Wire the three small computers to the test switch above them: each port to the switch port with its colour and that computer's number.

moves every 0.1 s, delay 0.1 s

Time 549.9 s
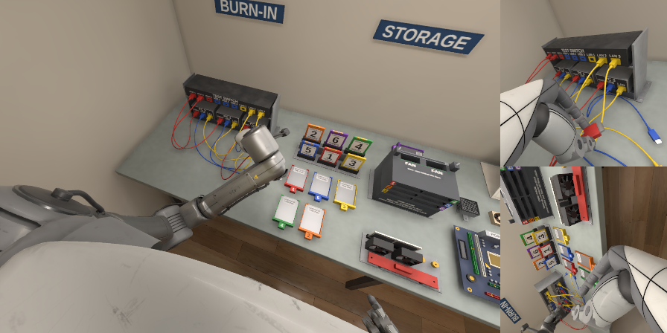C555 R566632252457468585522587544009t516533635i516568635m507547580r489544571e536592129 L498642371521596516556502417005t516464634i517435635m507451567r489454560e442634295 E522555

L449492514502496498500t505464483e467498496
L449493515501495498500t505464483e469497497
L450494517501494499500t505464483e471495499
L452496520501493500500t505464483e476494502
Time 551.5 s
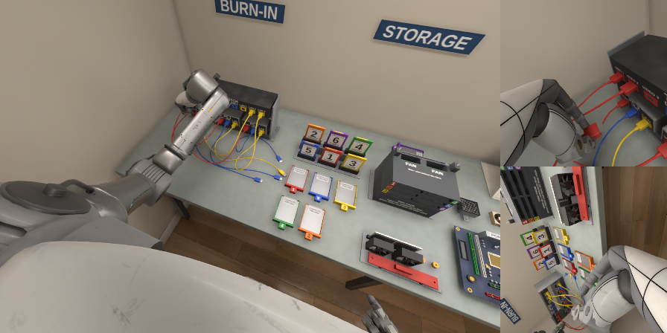C555 R566632252457469585522587543009t516533635i516568635m507547580r489544571e536592128 L440641420505599516591502459005t516464634i517435635m507451567r489454560e427617321 E522555

L508501517499496501500t505464483
L505500511t505464483
L502499505t505464483
Lt505464483
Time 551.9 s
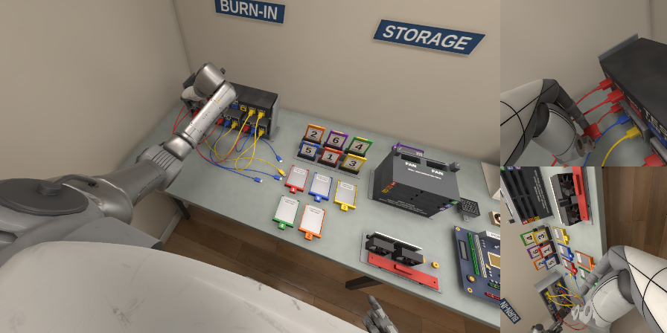C555 R566632252457469585522587544009t516533635i516568635m507547580r489544571e536592128 L443642427503599514593502463005t516464634i517435635m507451567r489454560e435612329 E522555

Lt505464483
Lt505464483
Lt505464483
Lt505464483
L502499498t505464483
Lt505464483
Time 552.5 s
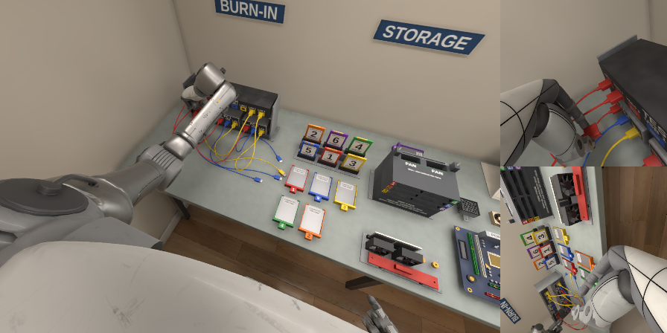C555 R566632252457469585522587544009t516533635i516568635m507547580r489544571e536592128 L443642427503599515593503463005t516464634i517435635m507451567r489454560e435611329 E522555

Lt505464483
Lt505464483
Lt505464483
L500499501t505464483
L504499509500499500500t505464483
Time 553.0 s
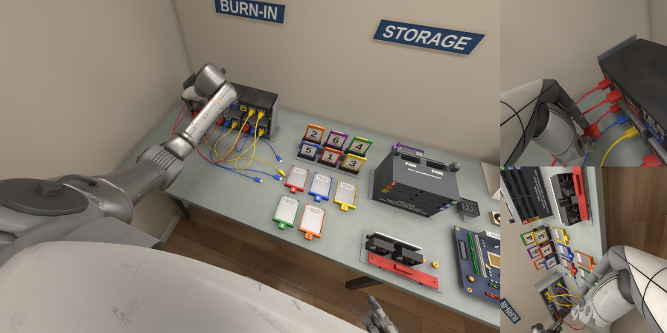C555 R566632252457469585522587544009t516533635i516568635m507547580r489544571e536592128 L443642427503599515593503463005t516464634i517435635m507451567r489454560e435612329 E522555

L507499517499499500500t505464483
L509499520t505464483
L509499520500500501500t505464483
L507499516t505464483
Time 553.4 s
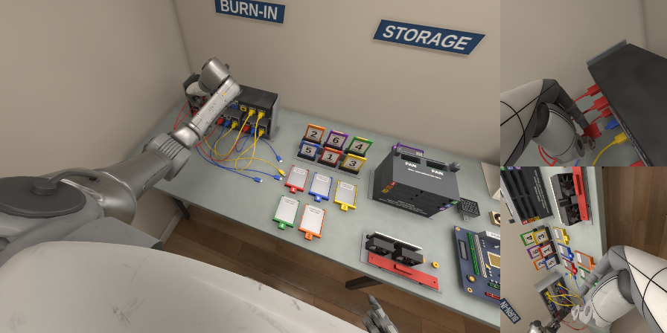C555 R566632252457469585522587543009t516533635i516568635m507547580r489544571e536592128 L446642435503599513593502464005t516464634i517435635m507451567r489454560e441606334 E522555

L504498510t505464483
L501498504t505464483
Lt505464483
Lt505464483
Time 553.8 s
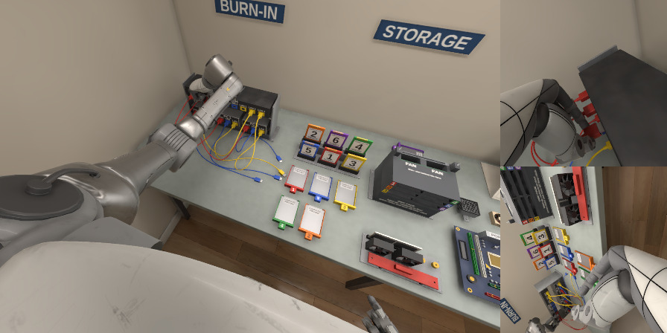C555 R566632252457468585522587544009t516533635i516568635m507547580r489544571e536592128 L448642439502599513593503464005t516464634i517435635m507451567r489454560e445601338 E522555

Lt505464483
L500499499t505464483
L501499500t505464483
L501499501t505464483
L501499501t505464483
L501499501t505464483
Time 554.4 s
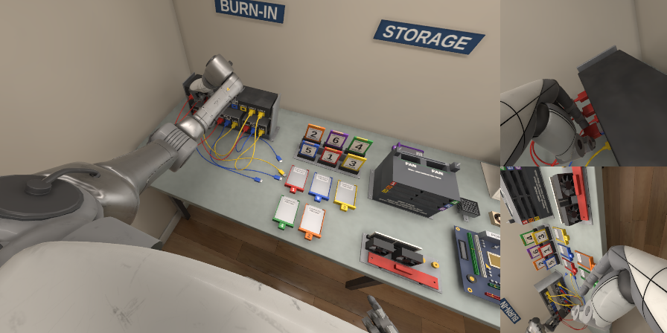C555 R566632252457468585522587544009t516533635i516568635m507547580r489544571e536592128 L448642440502599514593503464005t516464634i517435635m507451567r489454560e445601339 E522555

L502498502t505464483
L502499503t505464483
L503499504t505464483
L503499505t505464483
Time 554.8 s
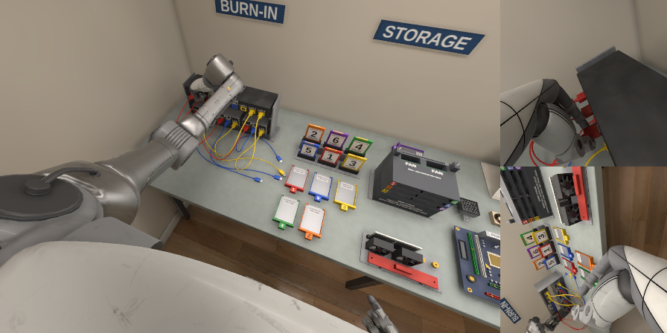C555 R566632252457468585522587544009t516533635i516568635m507547580r489544571e536592128 L448642441502599513593503464005t516465634i517435635m507451567r489454560e447600340 E522555

L503500506t505464483
L504500506t505464483
L505499507t505464483
L505499508t505464483
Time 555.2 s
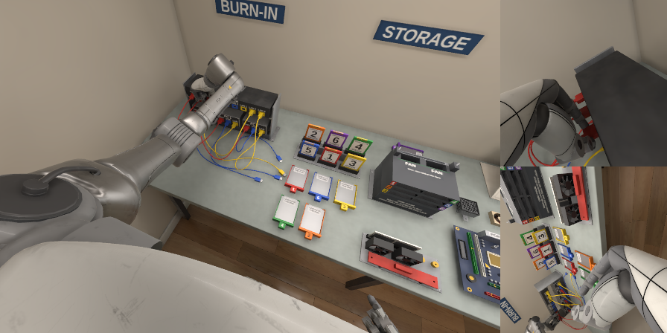C555 R566632252457468585522587544009t516533635i516568635m507547580r489544571e537592129 L449643442502599513593503464005t516465634i517435635m507452567r489454560e448598342 E522555

Lt505464483
Lt504464483
Lt504464483
L503501504500500499500t504464483
Lt504464483
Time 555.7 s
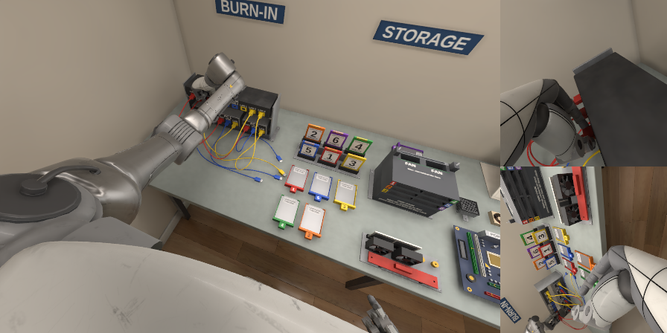C555 R566632252457468585522587544009t516533635i516568635m507547580r489544571e537592129 L449642443502599513593503464005t516465634i517435635m507452567r489454560e449597342 E522555

Lt504464483
Lt503472489i505528488
L502500501t501490497i502510497
L501500498t500501500i499500500
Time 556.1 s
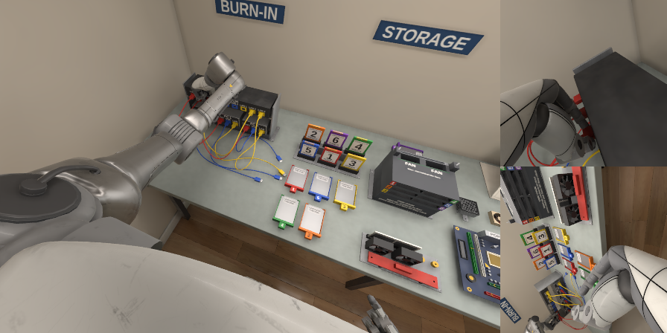C555 R566632252457468585522587544009t516533635i516568635m507547580r489544571e537592129 L449642443502599513593503464005t516465634i517435635m507452567r489454560e449597343 E522555

Li499500500
L501500498t500501500
L500497497t500501500i500501499
L499495496t499503500i500499499
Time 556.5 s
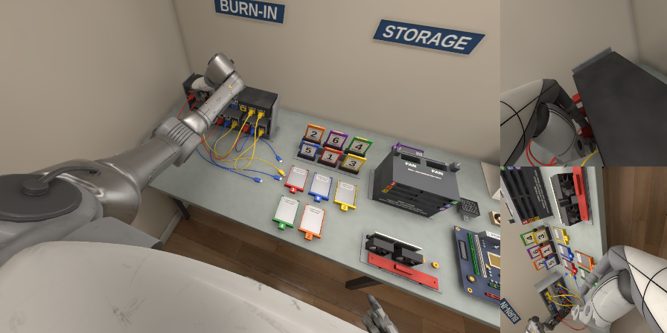C555 R566632252457469585522587543009t516533635i516568635m507547580r489544571e536592128 L449642442503599513593502464008t516466634i516432636m507452567r489454560e448598340 E522555

L499492495
L499489494i500499499
L497486493
L497485490t500501500i500499500m500500502r500502504e489504497
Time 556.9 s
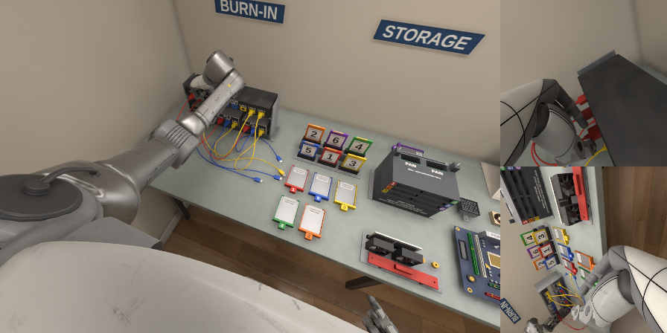C555 R566632252457468585522587544009t516533635i516568635m507547580r489544571e536592128 L449639440503599513593502464011t515469634i516431635m507452567r489454560e446599340 E522555

L504486482500503500500i500499501m500501507r500503507
L513489473500507500500m500501505r500503507
L519492466500512500500m500501508r500501506
L523495463499516500500r500500504
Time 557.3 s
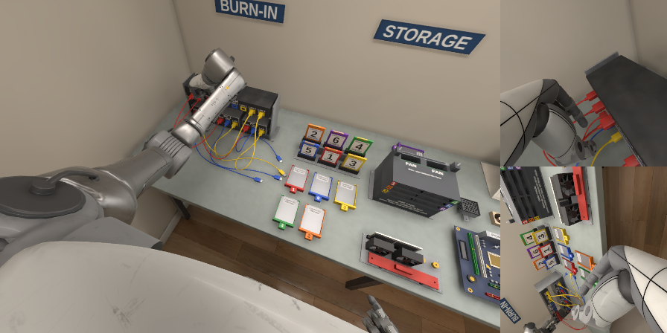C555 R566632252457469585522587544009t516533635i516568635m507547580r489544571e536592128 L452634431504599514590503457012t515469634i516429635m507453573r489457567e441605335 E522555

L524499463499518500500m500500505r500499503
L524503464499519500500
L525505465499519499500m500500502r500500501e487518477
L525506465499518499500e487516478
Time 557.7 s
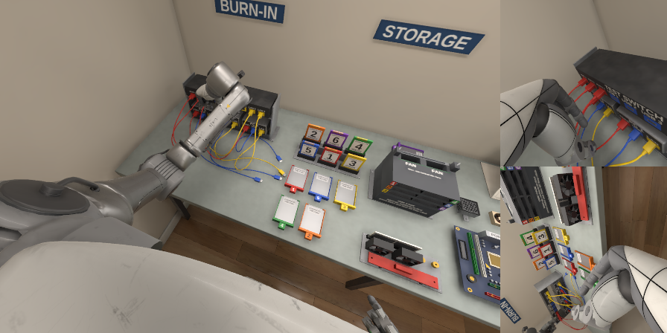C555 R566632252457468585522587544009t516533635i516568635m507547580r489544571e536592128 L462634416507599512575503434012t515470634i516429635m507453578r489456571e436616324 E522555

L525507465499518499500
L525507464499519499500m499500501
L526506464499519500500
L526506465499518500500
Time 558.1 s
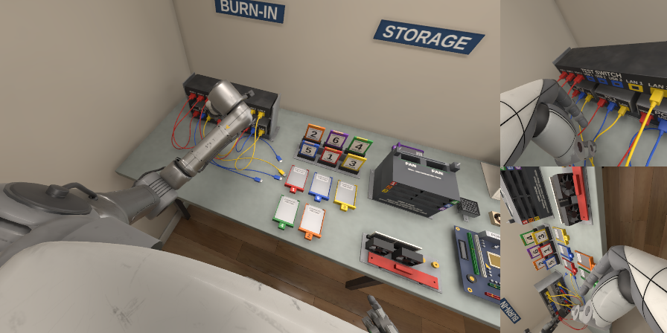C555 R566632252457468585522587544009t516533635i516568635m507547580r489544571e536592128 L473637400510599509554502416012t515470634i516429635m507453580r489457571e430623314 E522555

L525507465499518499500e490509482
L525507465499519499500e489507483
L525506465499519499500e491507484
L525507465499518499500e492506485
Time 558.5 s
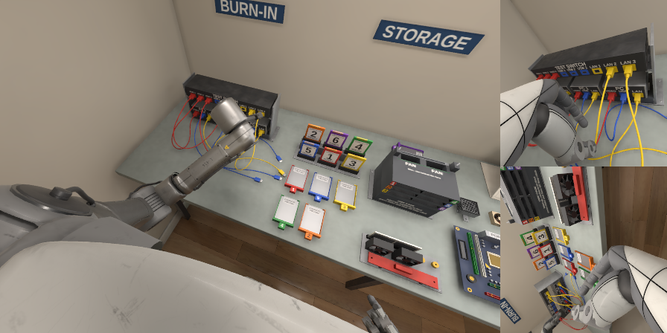C555 R566632252457468585522587544009t516533635i516568635m507547580r489544571e536592128 L485640385512599505529502404012t515470634i517429635m506453580r489457571e426627306 E522555

L525509465499518499500
L524512466499519499500
L521520471500519499500
L517529477500518500500
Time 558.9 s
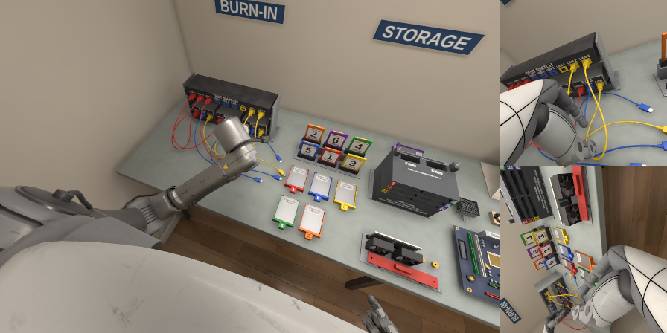C555 R566632252457468585522587544009t516533635i516568635m507547580r489544571e536592128 L495645371513599501502501400012t515470634i517429635m506453580r489457571e423630300 E522555

L511537485499518500500
L505541493499518499500e478496493
L501540498499517499500
L499536500499515499500
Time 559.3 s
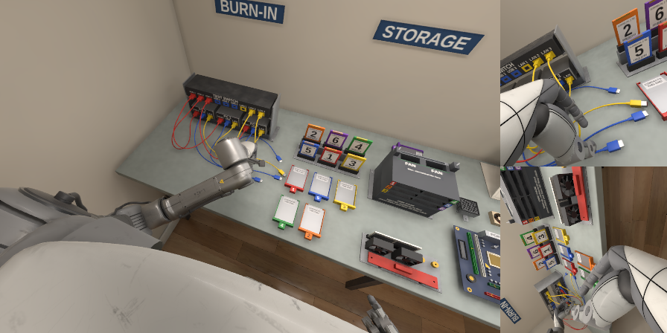C555 R566632252457468585522587544009t516533635i516568635m507547580r489544571e536592129 L499661365512599497475500403012t515470634i517429635m506453580r489457571e416630295 E522555

L500531500500510499500
L500524500500505499500
L500513499
hold
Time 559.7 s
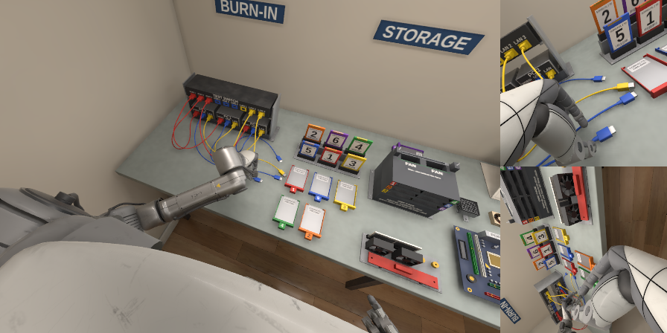C555 R566632252457468585522587544009t516533635i516568635m507547580r489544571e536592128 L500673365513599494463499407012t515470634i517429635m506453580r489457571e412629294 E522555

L499500500
hold
hold
hold
hold
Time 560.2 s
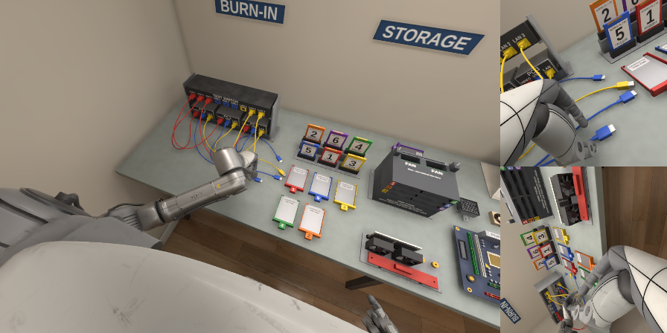C555 R566632252457468585522587544009t516533635i516568635m507547580r489544571e536592128 L499674365513599494463500407012t515470634i517429635m506453580r489457571e412629293 E522555

L500500500
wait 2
L506504498
L511509496
L509511496501499500500
L504510498
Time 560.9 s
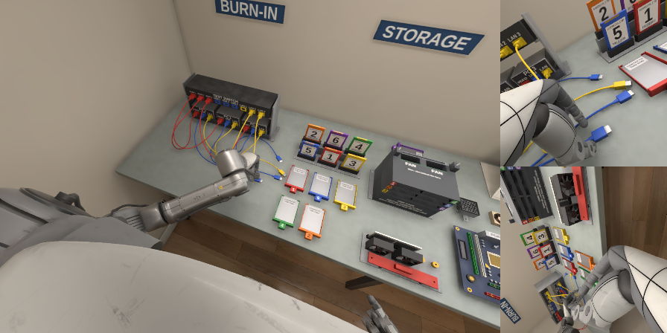C555 R566632252457468585522587544009t516533635i516568635m507547580r489544571e537592128 L502676364513599494463499407012t515470634i517429635m506453580r489457571e414630293 E522555

L501507499
L500504500
hold
hold
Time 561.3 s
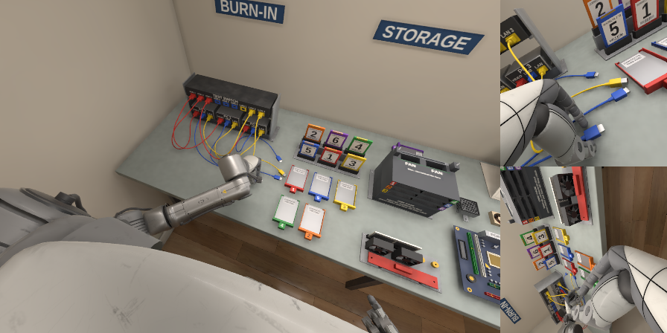C555 R566632252457468585522587544009t516533635i516568635m507547580r489544571e536592128 L503679364513599495464500407012t515470634i517429635m506453580r489457571e416631291 E522555

Li500501500
Lt500497501i500505500
hold
Lt501496500i500505500
Lt501494500i500505500
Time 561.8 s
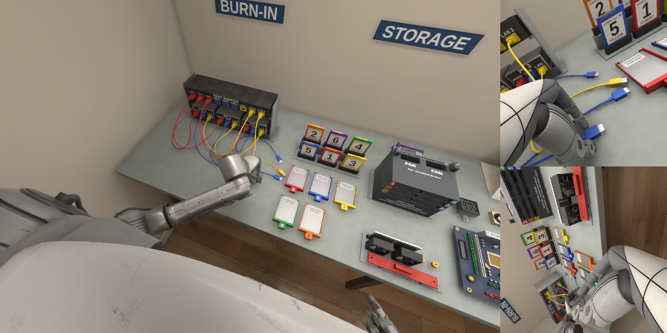C555 R566632252457468585522587544009t516533635i516568635m507547580r489544571e536592129 L503679364513599495464500407009t515469635i517434636m506453580r489457571e416631291 E522555

Lt501494500i500505500
Lt501494500i500502500
Lt502483495i503516495m500500499r500500499
Lt504469488i506530487m501500497r500500497
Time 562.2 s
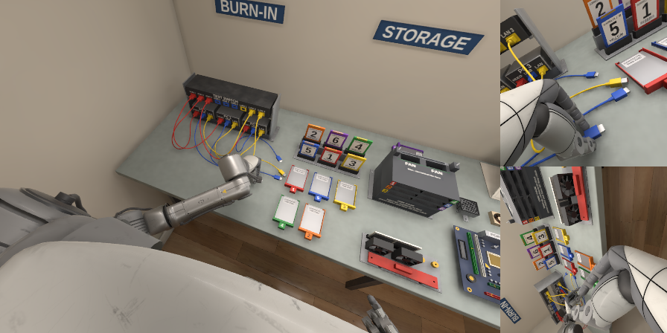C555 R566632252457468585522587544009t516533635i516568635m507547580r489544571e536592129 L503679364513599495464500407005t516466635i517436636m506453580r489457571e416631292 E522555

Lt505459480i508540478m501500496
Lt505460480r500500497
Lt505460480m500500497r500500497
Lt505460480m500500497r500500497
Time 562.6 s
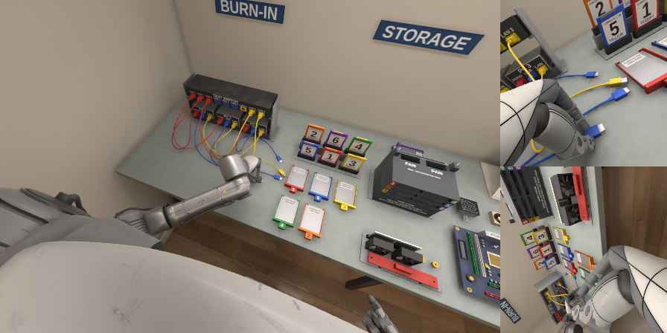C555 R566632252457468585522587544009t516533635i516568635m507547580r489544571e536592129 L503679364513599495464500407002t516463635i517437636m507453576r489457568e416631291 E522555

Lt505460480i508540478m500500497r500500497
Lt505460480m500500497r500499497
L500499499t505460480m500500497r500499497
L498494498t505461480m500500497r500499497
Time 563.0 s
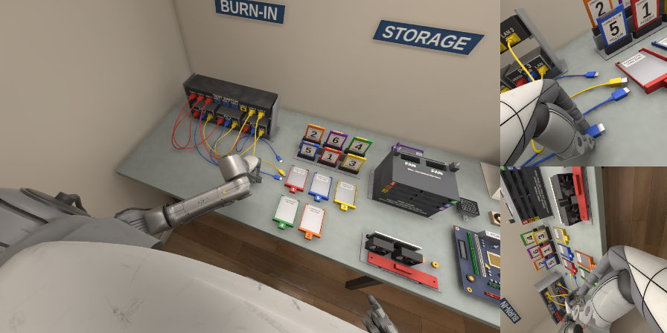C555 R566632252457468585522587544009t516533635i516568635m507547580r489544571e536592129 L503679364513599495464500407002t516463634i517437636m507453572r489456564e416631291 E522555

L494488497500499500500t504464483i507538480m500500497r500499498
L486483494500497499500t503472489i506531486m500500497r500499498
L478479492500494498500t502480493i504524491m500499497r500499498e481497490
L469477491500490497500t502479492r500499499e478497483
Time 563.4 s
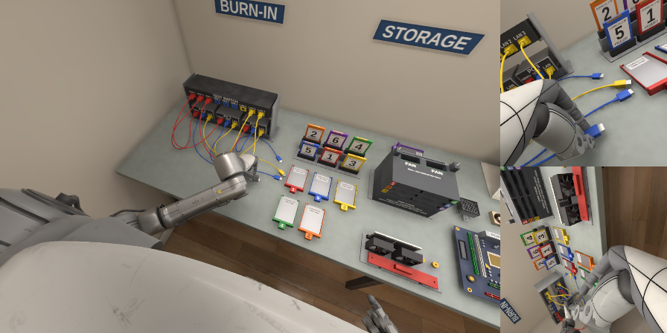C555 R566632252457468585522587544009t516533635i516568635m507547580r489544571e536592128 L499673362514599496467501406002t516463635i517437636m507453569r489455561e413631289 E522555

L462476491500486497500t503474490i504527488m500499499e478498476
L458476494500484497500t503471488i502531485r500499500e480498475
L457475499500483497500t504467486i503535482e482497478
L458477505500482497500t505464483i505537480e486497483
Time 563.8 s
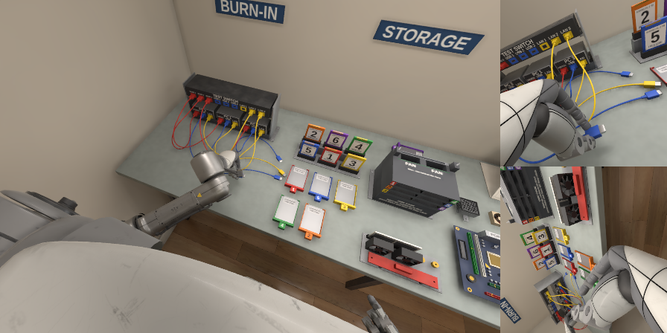C555 R566632252457468585522587544009t516533635i516568635m507547580r489544571e537592129 L482663360520598500488502401003t516463634i519437637m507452567r489453560e403630280 E522555

L460478510500482497500t506460480i507540477
L461479513500482497500t506460480
L462480515500482498500t506460480
L466481518501482498500t506461481
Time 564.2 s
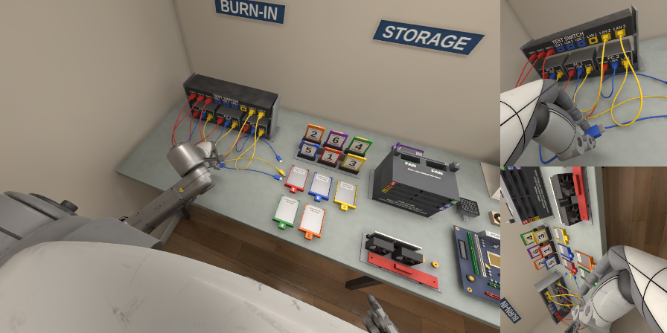C555 R566632252457468585522587544009t516533635i516568635m507547580r489544571e537592129 L465653365525597506515502401002t516463634i517437636m507452567r489453560e398629274 E522555

L471481522501482498500t506461481e504500509
L478483524500482499500t506461480
L486487525500481501500t506461480
L493490526500481502500t506461480
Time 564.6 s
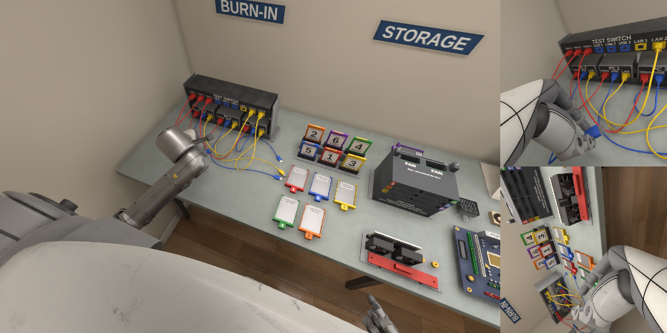C555 R566632252457468585522587544009t516533635i516568635m507547580r489544571e537592129 L453646374525596513541502409002t516463634i517437636m507452567r489453560e400629277 E522555

L498491527500482502500t506461481
L502493527499482501500t506461481
L504494527499481501500t506461481
L505494528499482502500t506461481e530497534
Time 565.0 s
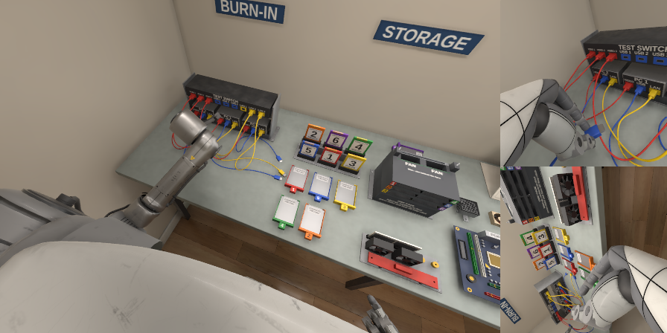C555 R566632252457468585522587544009t516533635i516568635m507547580r489544571e537592128 L451642386519596518565501424002t516463634i517437636m507452567r489453560e412631289 E522555

L507495529499482502500t506461481e530493536
L510496533498483502500t506461481
L512497537498484503500t506461481
L514498536497486503500t506461481
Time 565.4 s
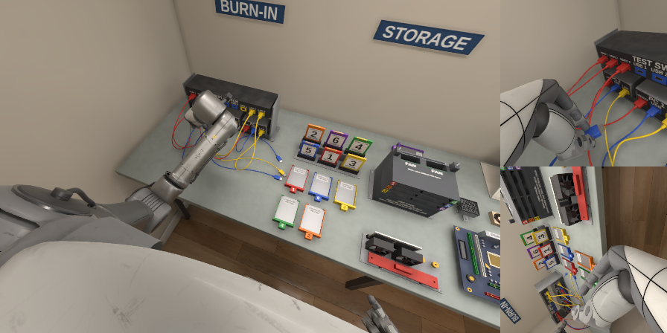C555 R566632252457469585522587544009t516533635i516568635m507547580r489544571e537592128 L455641400511597519583502444002t516463634i517437636m507452567r489453560e426628305 E522555

L515500533497489502500t506461481
L513500528497491502500t506461481
L511500523498493502500t506461481
L509500518499495501500t506461481e516484520
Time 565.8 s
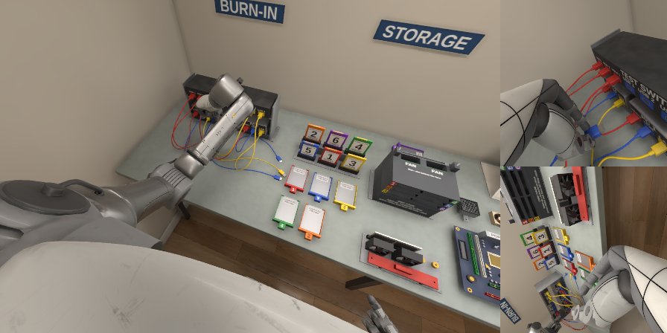C555 R566632252457469585522587543009t516533635i516568635m507547580r489544571e536592128 L460641414505599515591502458002t516463634i517437636m507452567r489453560e441620320 E522555

L507500514499496500500t506461481e511487515
L503500507t506461481
Lt505464483i507538479
L500499499t505467486i507535483
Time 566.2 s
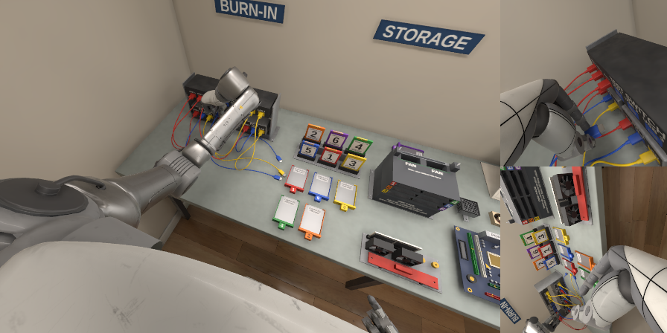C555 R566632252457468585522587544009t516533635i516568635m507547580r489544571e536592128 L462642419504599514593502463002t516463634i517437636m507452567r489453560e446615326 E522555

Lt504475491i505527488m500499499r500500499
Lt503480493i504522491
Lt503479493i504522491
Lt503479493m500500501r500500501
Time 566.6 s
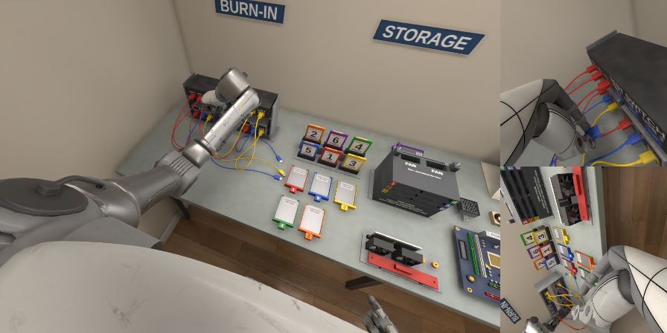C555 R566632252457468585522587544009t516533635i516568635m507547580r489544571e536592128 L463642420504599514593502462004t516464635i520437637m507451566r489453559e446615326 E522555

hold
hold
hold
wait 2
L503499509500499501500
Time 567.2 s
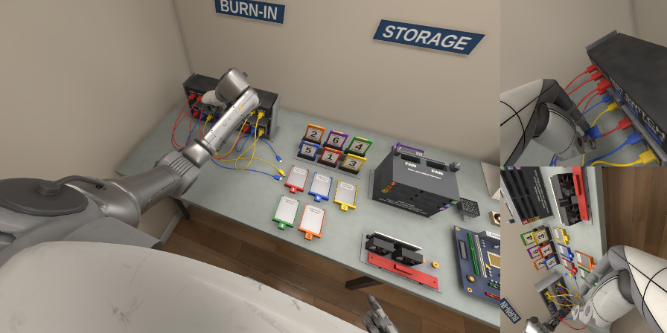C555 R566632252457468585522587544009t516533635i516568635m507547580r489544571e536592128 L463642420504599514593502462004t516465635i517438636m507451567r489453560e446615326 E522555

L507499518
L508498521499499500500t504476491i504523490
L508498519499498500500t504472489i505527488
L506498515t505468487i504531485
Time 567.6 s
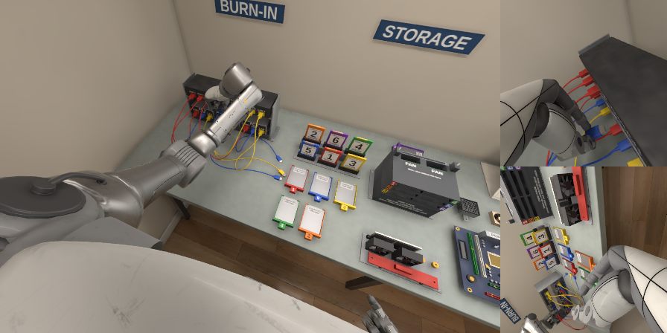C555 R566632252457469585522587544009t516533635i516568635m507547580r489544571e536592128 L465642427503599513593502464004t516464635i522438636m507451567r489453560e451610331 E522555

L504498510t506465485i502534482
L502498505t506466485i505533483
Lt505474490i504525489m500500499r500500499
Lt505478492i504520492
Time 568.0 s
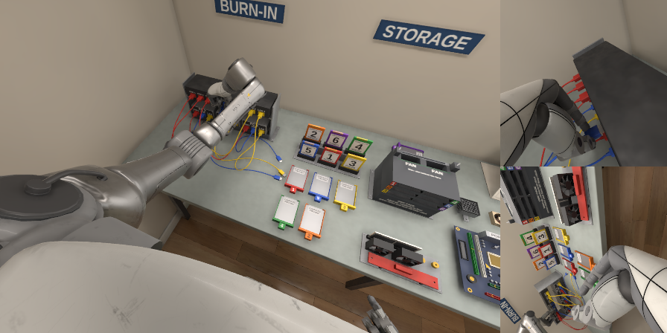C555 R566632252457468585522587544009t516533635i516568635m507547580r489544571e536592128 L467642431502599513594502465004t516464635i517438636m507451567r489453560e455604335 E522555

hold
Li501522491m500500501r500500501
hold
hold
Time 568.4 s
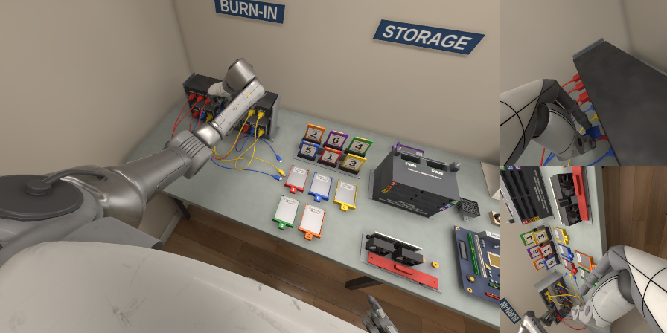C555 R566632252457468585522587544009t516533635i516568635m507547580r489544571e536592128 L467642431502599513594502465003t516464635i522437637m507451567r489453560e455605335 E522555

Lt505479493
Lt506479493
L498499496t506479493
L494499488501502500500t507479493i498523490
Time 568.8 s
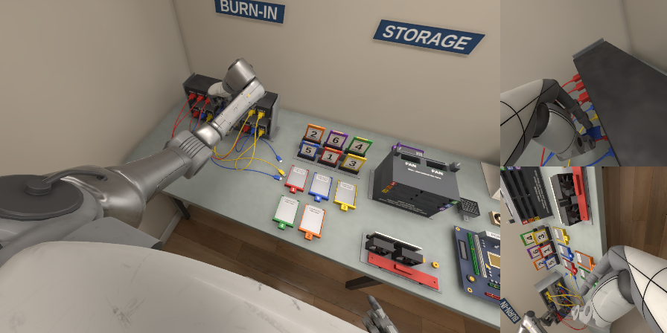C555 R566632252457468585522587544009t516533635i516568635m507547580r489544571e536592128 L467642431502599513594502465003t516464635i523437637m507451568r489453560e455605335 E522555

L490498479501503499500t507479493
L486498470502504499500t508475491i500526488
L482498463502506499500t508471488i501530486e468529471
L479498457502507499500t509467486i504533484e463529466
